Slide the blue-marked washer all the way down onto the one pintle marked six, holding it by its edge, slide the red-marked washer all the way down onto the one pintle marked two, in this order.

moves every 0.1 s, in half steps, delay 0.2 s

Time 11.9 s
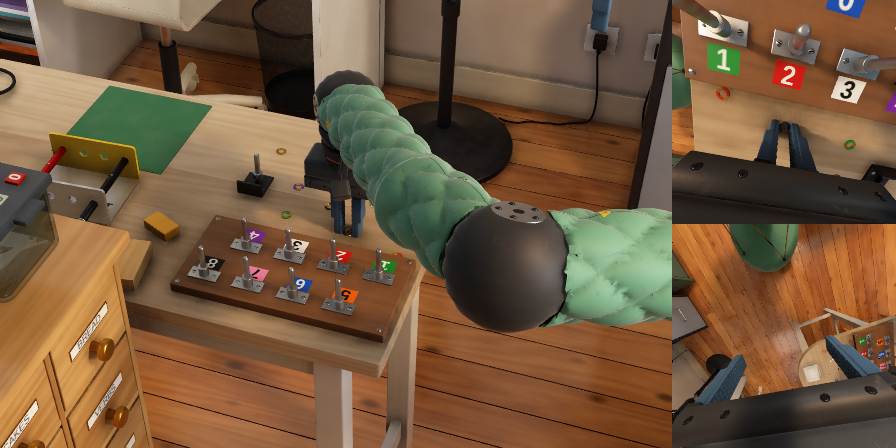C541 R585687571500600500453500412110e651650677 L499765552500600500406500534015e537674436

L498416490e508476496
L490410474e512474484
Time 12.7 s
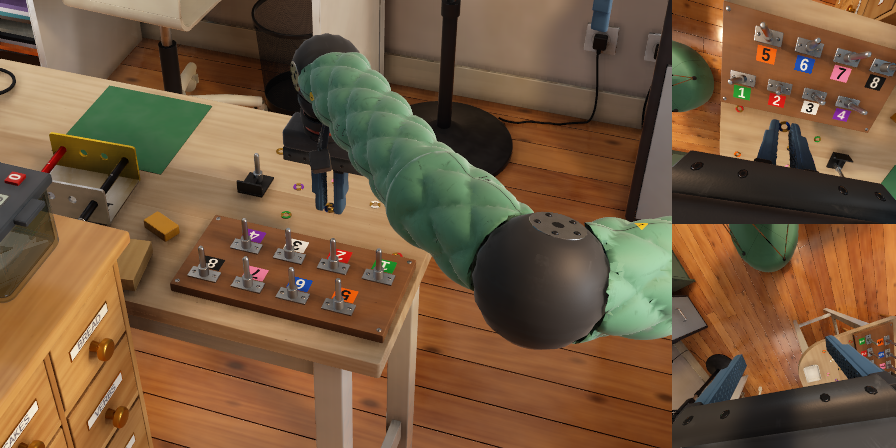C541 R585687571500600500453500412110e651650677 L491744536500600500406500534015e544669420

L467500427
L475502446
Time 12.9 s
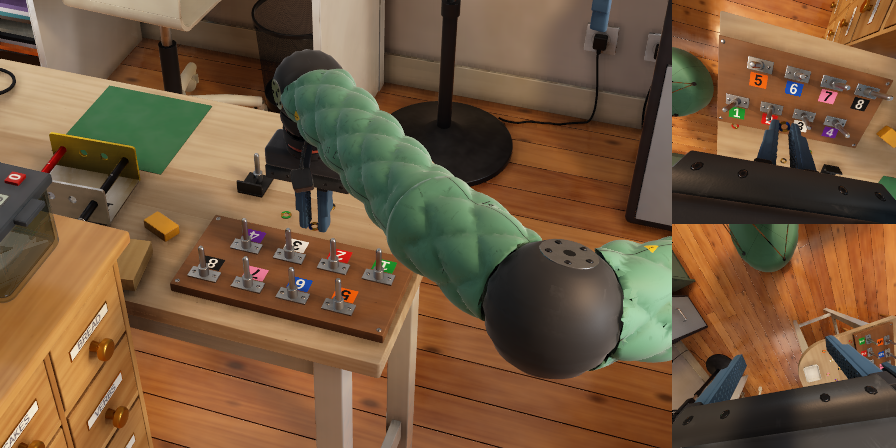C541 R585687571500600500453500412110e651650677 L486744526500600500406500534015e546670414

L485508466
L494508484
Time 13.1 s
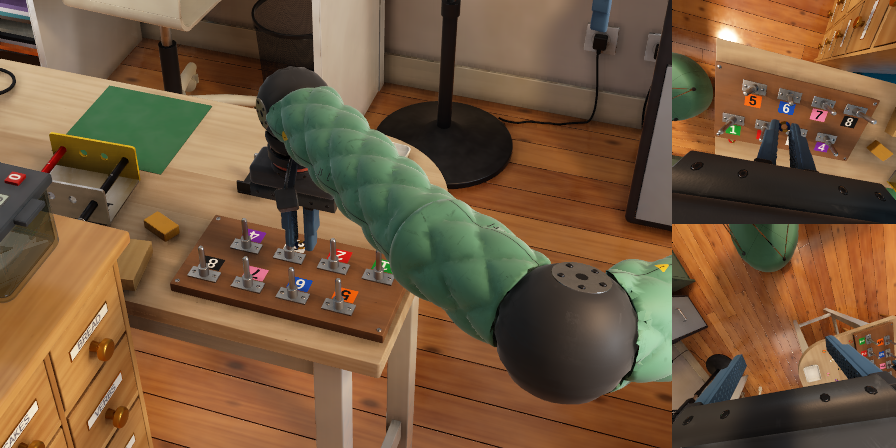C541 R585687571500600500453500412110e651650678 L482744519500600500406500534015e547672410

hold
L502498500
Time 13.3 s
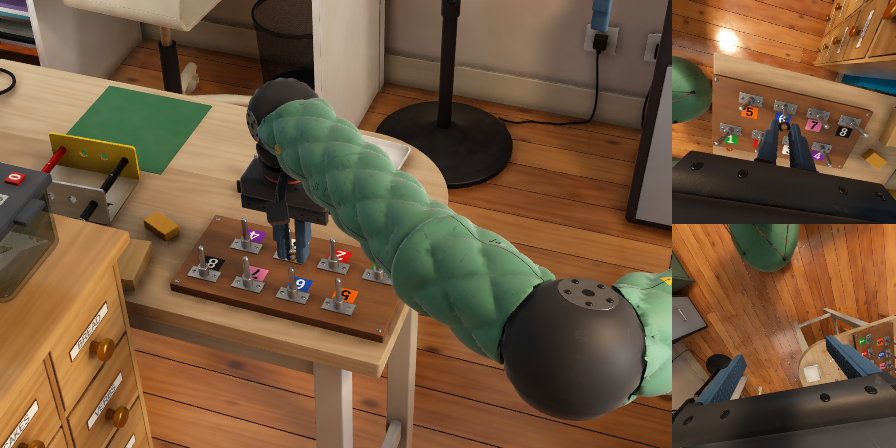C541 R585687571500600500453500412110e651650678 L481746516500600500406500534015e547673409

hold
hold
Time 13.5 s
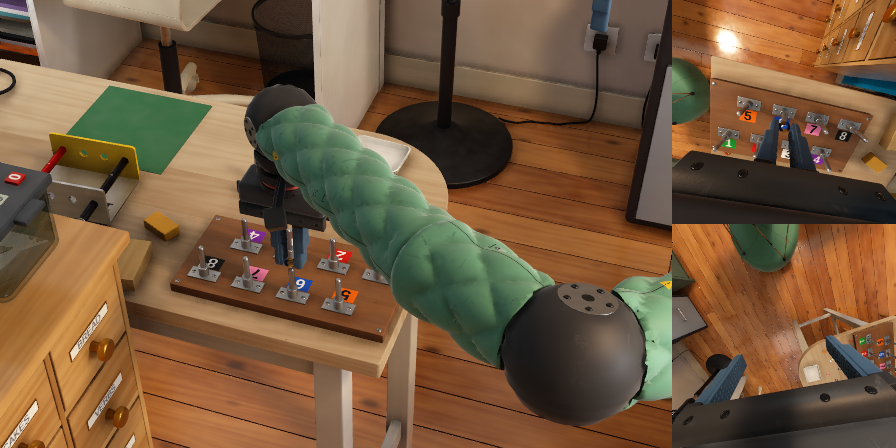C541 R585687571500600500453500412110e651650678 L480746516500600500406500534015e547673409

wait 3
L504494504
hold
